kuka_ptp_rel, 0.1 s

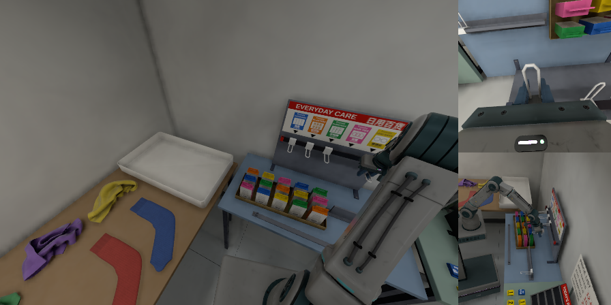R joints 31 34 -5 93 16 37 -33, 578 -332 256, 32 -8 -94, 24 97 0, 21. Torso joints 559. Base. Camera 6 166 817, 72 14 -68, 20 -98 0

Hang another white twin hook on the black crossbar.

PTP_REL {A1 -2.22, A2 0.53, A3 -0.64, A4 -2.43, A5 -0.81, A6 1.68, A7 2.69}
GRIP(0.0)
